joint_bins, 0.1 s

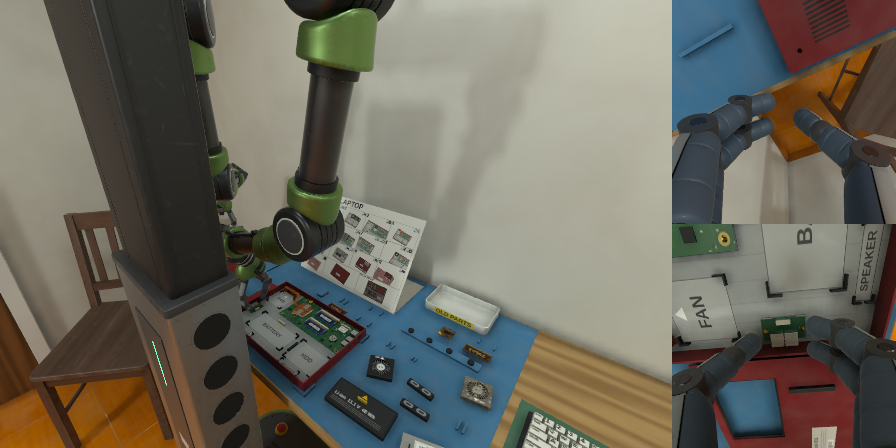R joints -93 5 68 -41 -79 -78, 134 170 52, 0 0 -100, -100 -1 0, 37, tips 0 -28 146, 12 26 147, -12 27 147. L joints 51 2 82 -40 -91 -79, 264 561 107, 0 0 -100, -87 50 0, 15, tips 0 16 146, 12 -16 147, -12 -16 146. Torso joints 838. Base. Camera -275 -534 652, 67 61 -41, 67 -74 0

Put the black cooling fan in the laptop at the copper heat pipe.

130 119 140 130 120 133 109 128 128 128 128 128 128 128 128 128 128 128 128 128 128 128 30 128 128 128 128 128 128 128 128 128 128 128 128 128
